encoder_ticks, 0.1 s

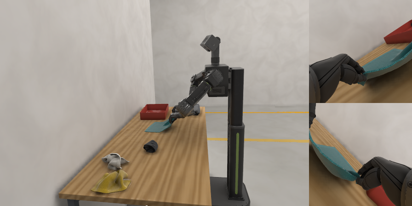R joints 61 62 -122 127 -37 -65 114, 409 -194 93, 45 8 -89, 87 15 46, 0, tips 12 36 102, 18 49 106, 3 47 104, -10 43 102, -24 45 92. L joints 51 37 -109 121 -28 -77 114, 409 34 93, 42 -26 -87, -89 5 -45, 0, tips 13 -33 106, 19 -45 106, 4 -43 107, -10 -39 102, -23 -40 92. Torso joints 812. Base. Camera 162 1840 676, 20 -95 -22, -98 -20 -6
2738,2750,664,3493,1627,1303,3350,0,12,36,102,18,49,106,3,47,104,-10,43,102,-24,45,92,2627,2466,802,3429,1725,1172,3345,0,13,-33,106,19,-45,106,4,-43,107,-10,-39,102,-23,-40,92,812,0,0,2048

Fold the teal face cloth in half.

2662,2750,677,3476,1537,1280,3379,1,14,45,99,17,40,102,4,46,104,-10,43,102,-24,45,92,2548,2469,823,3416,1643,1166,3334,0,15,-53,98,17,-34,102,4,-36,104,-10,-39,102,-23,-40,92,812,0,0,2048
